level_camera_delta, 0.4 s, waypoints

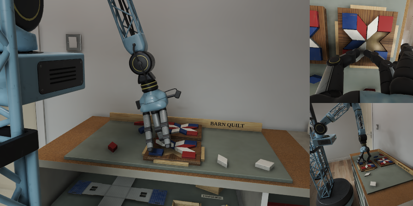R 42 326 930, 30 95 -5, -17 0 -98, 8, tips 0 -16 176, 30 114 166, 0 16 178, -30 113 167. Camera 391, 1 21 98, 100 -2 0

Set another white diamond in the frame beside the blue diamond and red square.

R498507501500500500492t500503499i500500500m500495498r500505496
